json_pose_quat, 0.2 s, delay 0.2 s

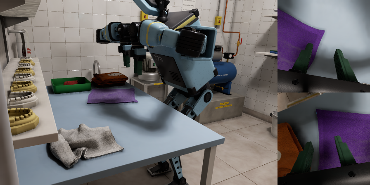R 350 -42 927, -6 0 -100, 14 99 -1, 42. L 390 186 927, -3 1 -100, 13 99 0, 42. Base. Camera 885 1126 1129, -45 -85 -28, -89 46 3
{"right": {"position": [0.350, -0.042, 0.927], "rotation": [0.031, -0.069, -0.997, 0.002], "gripper": 0.042}, "left": {"position": [0.390, 0.186, 0.927], "rotation": [0.013, -0.065, -0.998, -0.002], "gripper": 0.042}, "base": [0.000, 0.000, 0.000]}

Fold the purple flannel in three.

{"right": {"position": [0.317, -0.033, 0.914], "rotation": [0.069, -0.093, -0.993, 0.002]}, "left": {"position": [0.374, 0.192, 0.913], "rotation": [0.048, -0.087, -0.995, -0.005]}}
